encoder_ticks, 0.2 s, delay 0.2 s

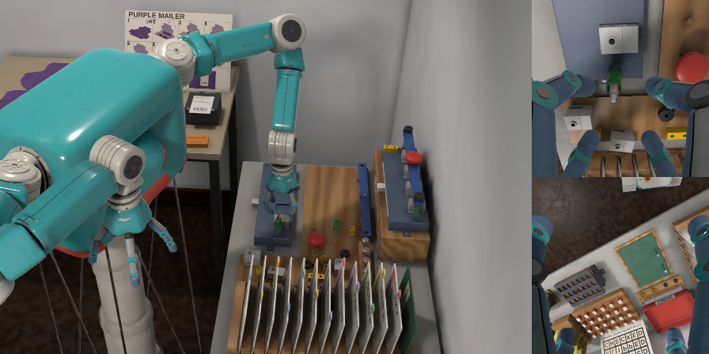R joints 85 77 -50 136 -62 98 -137, 281 -247 502, 0 0 -100, 78 63 0, 126, tips 0 -73 123, 72 0 123, 0 72 123, -72 0 123. L joints 70 76 -120 120 57 -41 -42, 289 382 137, 1 0 -100, 42 91 1, 57, tips 0 35 123, 35 0 123, 0 -35 123, -36 0 123. Torso joints 654. Base. Camera 896 -935 1388, -35 70 -62, 89 45 1
3010,2928,1480,3601,1341,3168,492,126,0,-73,123,72,0,123,0,72,123,-72,0,123,2849,2910,678,3418,2700,1583,1572,57,0,35,123,35,0,123,0,-35,123,-36,0,123,654,0,0,2048

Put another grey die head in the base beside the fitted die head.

3011,2928,1481,3599,1342,3169,491,126,0,-73,123,72,0,123,0,72,123,-72,0,123,2854,2704,718,3339,2716,1536,1636,58,0,36,123,36,0,123,0,-36,123,-35,0,123,654,0,0,2048
